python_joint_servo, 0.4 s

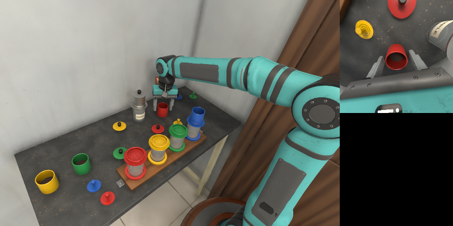R joints -9 1 109 0 69 29, 642 92 42, 1 0 -100, 34 94 1, 67. Camera 32 492 613, 62 -46 -63, -51 -85 12
arm.servo_j([-0.156, 0.015, 1.907, 0.004, 1.211, 0.502])
arm.gripper.move(0.067)

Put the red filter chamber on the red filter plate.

arm.servo_j([-0.156, 0.016, 1.904, 0.003, 1.214, 0.502])
arm.gripper.move(0.041)
